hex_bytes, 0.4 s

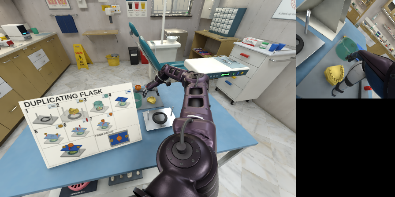R 22 473 569, 0 100 0, -99 0 -12, 81, tips 13 -11 103, 20 89 104, 5 90 105, -8 34 55, -18 33 50. Base. Head -57 41. Camera 530, 0 66 75, 100 0 0

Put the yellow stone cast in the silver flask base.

7FE7F986D80080080000080383C80C80679980D8067C0800800800800800800800800800800800800
